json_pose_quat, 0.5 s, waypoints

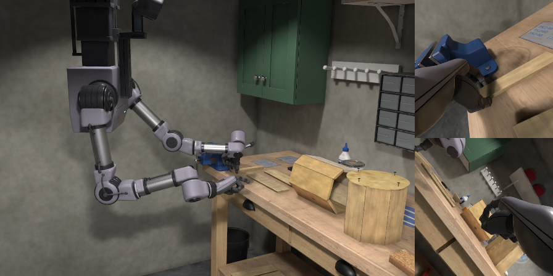R 583 -154 952, 77 16 -61, 45 53 71, 0, tips 33 78 94, 26 110 121, 5 41 64, -11 38 59, -27 36 54. L 581 355 896, 14 8 -99, 46 -89 -1, 24, tips 15 -28 124, 22 -67 125, 5 -67 125, -11 -40 64, -27 -38 58. Base. Camera 456 -1678 1531, -1 97 -22, 100 1 1
{"right": {"position": [0.583, -0.154, 0.952], "rotation": [0.346, 0.400, 0.804, 0.272], "gripper": 0.000, "thumb": [0.033, 0.078, 0.094], "index": [0.026, 0.110, 0.121], "middle": [0.005, 0.041, 0.064], "ring": [-0.011, 0.038, 0.059], "little": [-0.027, 0.036, 0.054]}, "left": {"position": [0.581, 0.355, 0.896], "rotation": [0.023, -0.969, -0.233, -0.077], "gripper": 0.024, "thumb": [0.015, -0.028, 0.124], "index": [0.022, -0.067, 0.125], "middle": [0.005, -0.067, 0.125], "ring": [-0.011, -0.040, 0.064], "little": [-0.027, -0.038, 0.058]}, "base": [0.000, 0.000, 0.000]}

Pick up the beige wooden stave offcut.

{"right": {"position": [0.583, -0.155, 0.952], "thumb": [0.033, 0.078, 0.095]}, "left": {"position": [0.595, 0.338, 0.991], "rotation": [0.015, -0.986, -0.141, -0.091], "gripper": 0.009, "thumb": [0.018, -0.057, 0.113], "index": [0.021, -0.052, 0.120], "middle": [0.005, -0.050, 0.119], "ring": [-0.011, -0.041, 0.058], "little": [-0.027, -0.038, 0.054]}}
